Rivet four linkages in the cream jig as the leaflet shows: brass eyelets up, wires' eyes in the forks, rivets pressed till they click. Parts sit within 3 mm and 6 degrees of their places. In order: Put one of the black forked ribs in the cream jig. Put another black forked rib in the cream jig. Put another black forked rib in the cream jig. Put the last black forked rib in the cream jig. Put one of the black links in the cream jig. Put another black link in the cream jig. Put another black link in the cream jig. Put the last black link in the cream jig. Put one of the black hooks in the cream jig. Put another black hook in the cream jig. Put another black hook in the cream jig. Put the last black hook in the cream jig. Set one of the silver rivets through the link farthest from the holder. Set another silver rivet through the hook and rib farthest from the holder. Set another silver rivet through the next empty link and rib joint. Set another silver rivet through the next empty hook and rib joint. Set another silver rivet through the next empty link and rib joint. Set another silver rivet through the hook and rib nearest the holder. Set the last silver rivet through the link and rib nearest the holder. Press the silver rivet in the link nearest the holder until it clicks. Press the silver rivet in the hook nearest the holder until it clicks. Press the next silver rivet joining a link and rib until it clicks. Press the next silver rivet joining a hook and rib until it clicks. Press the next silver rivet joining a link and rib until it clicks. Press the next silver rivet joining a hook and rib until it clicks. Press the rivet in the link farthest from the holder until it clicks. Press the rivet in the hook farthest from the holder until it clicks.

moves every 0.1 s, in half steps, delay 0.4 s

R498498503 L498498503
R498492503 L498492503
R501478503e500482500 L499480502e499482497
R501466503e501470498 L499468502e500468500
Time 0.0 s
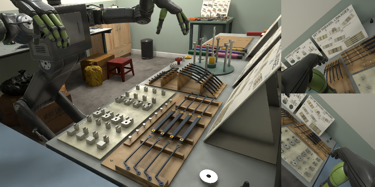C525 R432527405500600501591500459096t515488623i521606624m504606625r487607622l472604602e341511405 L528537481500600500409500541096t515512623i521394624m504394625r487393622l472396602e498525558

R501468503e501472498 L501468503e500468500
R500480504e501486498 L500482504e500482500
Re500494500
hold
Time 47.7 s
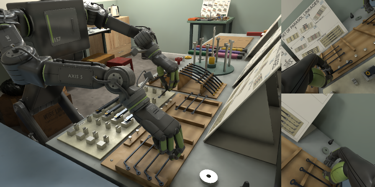C525 R511593358507600496583492445016t515531625i524563626m506562626r490540566l478539560e414540395 L520589455508600495416510554000t515461624i524447626m507447625r490459557l478459552e500554546

L413504555e488518523
L421508551e486520520
L441516537e486518512
L463520522e488514509
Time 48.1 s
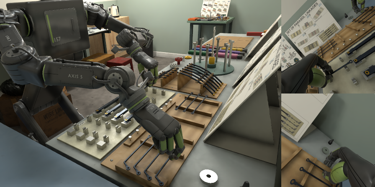C525 R511593358507600496583492445016t515531625i524563626m506562626r490540566l478539560e414540395 L500589468508600495416510554000t515461624i524447626m507447625r490458556l478458551e498557555

L482514510e493508503
hold
hold
hold
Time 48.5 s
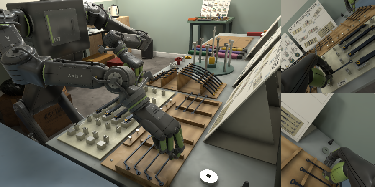C525 R511593358507600496583492445016t515531625i524563626m506562626r490540566l478539560e414540395 L486592477508600495416509554000t515461624i524447626m507447625r490458556l478458551e495561560

hold
hold
L498500499
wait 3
L500508500500496500500
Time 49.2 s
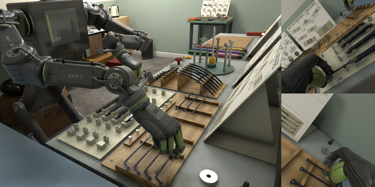C525 R511593358507600496583492445016t515531625i524563626m506562626r490540566l478539560e414540395 L485593478508600495416509554000t515461624i524447626m507447625r490458556l478458551e494562561

L501518498500494500500
L501520498t502488496m499506498r500499500
L498516499
L494510494
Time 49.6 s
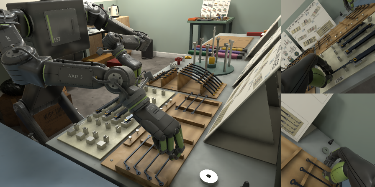C525 R511593358507600496583492445016t515531625i524563626m506562626r490540566l478539560e414540395 L485593477508600495416509554000t515461624i524447626m507447625r490458556l478458551e494563560

L488502488
L488500486
L489500487
hold
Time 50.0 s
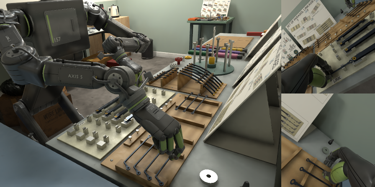C525 R511593358507600496583492445016t515531625i524563626m506562626r490540566l478539560e414540395 L485597477508600496415509552000t515461624i524447626m507447626r490457556l478458551e493564560

hold
hold
Lt501494498i499503499m500503499
Lt499500500i500501500m500501500
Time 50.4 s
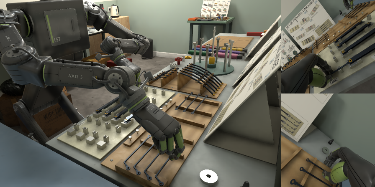C525 R511593358507600496583492445016t515531625i524563626m506562626r490540566l478539560e414540395 L483597474508600496415509552000t515461624i524447626m507447626r490457556l478458551e492566557

Lt500502500i500498500m500498500
Lt500504500i500496500m500496500
Lt500507499i500491499m500492499r500501502l500501501
Lt500506500r500503503l501502505
Lt500503500i500495500r500502506l500502503
Li500499500m500499500r500501504l501502505
L499492502t500499500r500500503l501501504
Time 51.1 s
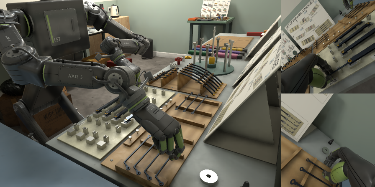C525 R511593358507600496583492445016t515531625i524563626m506562626r490540566l478539560e414540395 L483598474508600496415509552004t515464624i524445626m507445626r490457556l478458551e492566556

L499480502i500501500r500500502l501501504
L508468495r500500502l500500502
L520462486r500500502l500500502
L543468474r500500502e520474486
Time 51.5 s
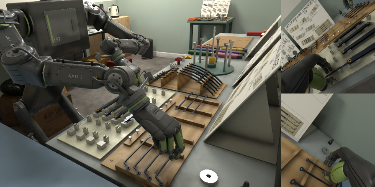C525 R511593358507600496583492445016t515531625i524563626m506562626r490540566l478539560e414540395 L483598474507600496415509552016t515469624i524438625m507438625r490460561l478460555e492566556

L570480460r500500502e520470486
L587488452e516474484
L593494449498502499500r500500501e512478479
L596496448e513480475
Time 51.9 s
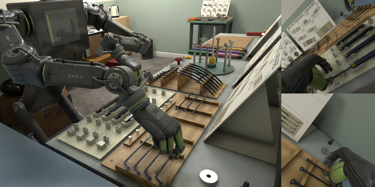C525 R511593358507600496583492445016t515531625i524563626m506562626r490540566l478539560e414540395 L485592472508600496415509552015t515468624i524439625m507438625r490460564l478461559e494564554

L597496446e511482467
L596496445e507482460
L595498447498502499500e506482455
L595498447e505480449
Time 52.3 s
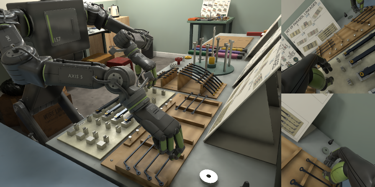C525 R511593358507600496583492445016t515531625i524563626m506562626r490540566l478539560e414540395 L503589462507600496415508552014t515468624i524439625m507438625r490460566l478461560e497558551

L595498447
L592498448
L588504450
L570510460499502497500
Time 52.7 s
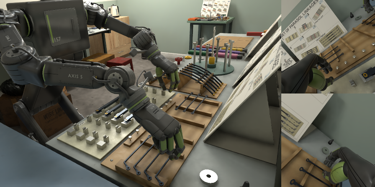C525 R511593358507600496583492445016t515531625i524563626m506562626r490540566l478539560e414540395 L524589451507600496416508553014t515468624i524439625m507438625r490460566l478461560e500554542

L546514474
L523512488
L508506498
hold
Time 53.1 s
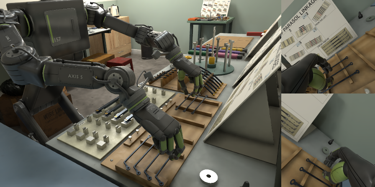C525 R511593358507600496583492445016t515531625i524563626m506562626r490540566l478539560e414540395 L545589439507600496416508553014t515468624i524439625m507438625r490460566l478461560e499549528

L497500501
hold
L497508501
L496520502
